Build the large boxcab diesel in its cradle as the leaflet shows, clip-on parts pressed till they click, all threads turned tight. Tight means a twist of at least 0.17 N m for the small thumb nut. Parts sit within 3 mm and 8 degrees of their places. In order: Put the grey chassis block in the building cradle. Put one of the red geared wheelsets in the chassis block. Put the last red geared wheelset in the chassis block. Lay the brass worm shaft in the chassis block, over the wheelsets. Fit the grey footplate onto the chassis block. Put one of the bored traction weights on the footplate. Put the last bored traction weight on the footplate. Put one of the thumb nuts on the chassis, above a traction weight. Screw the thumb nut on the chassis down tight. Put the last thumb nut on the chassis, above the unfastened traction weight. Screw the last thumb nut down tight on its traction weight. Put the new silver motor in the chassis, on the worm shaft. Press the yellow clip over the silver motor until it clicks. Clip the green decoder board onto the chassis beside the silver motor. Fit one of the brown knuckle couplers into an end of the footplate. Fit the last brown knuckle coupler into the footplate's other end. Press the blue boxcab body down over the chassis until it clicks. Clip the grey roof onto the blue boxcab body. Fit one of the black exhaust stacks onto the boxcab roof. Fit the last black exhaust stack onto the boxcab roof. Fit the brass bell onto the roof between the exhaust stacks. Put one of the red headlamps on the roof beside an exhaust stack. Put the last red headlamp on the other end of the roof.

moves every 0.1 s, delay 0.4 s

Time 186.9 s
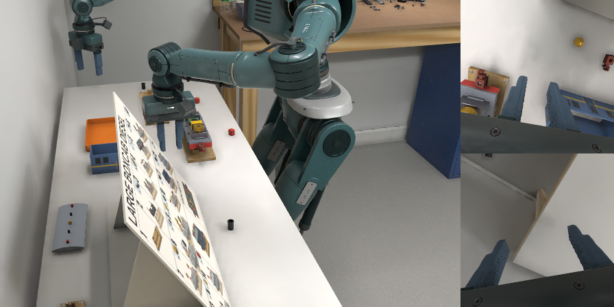C530 R385650644499600500583501444078e452573670 L465645502499600503405500467028e530582460

L476505483491497497500
hold
hold
hold
L499515500
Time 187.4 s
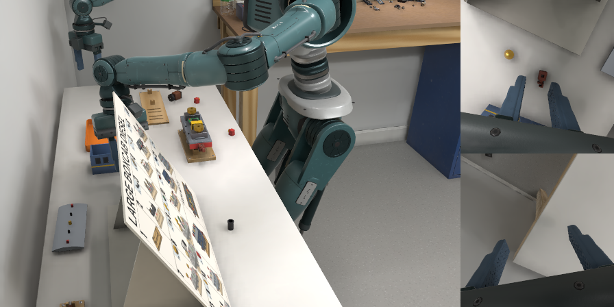C530 R385650644499600500583501444078e453573670 L443649487510597479409500458031e508583471

L499527500500502500500
L500527500
L500520500
L500511500
hold
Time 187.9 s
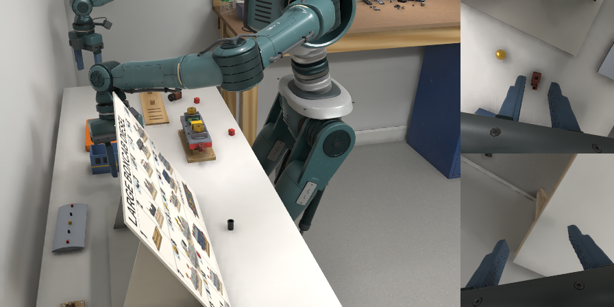C530 R385650644499600500583501444078e452573670 L442653486510597477409500458031e505584473

hold
L500500500500500500469
hold
hold
hold
hold
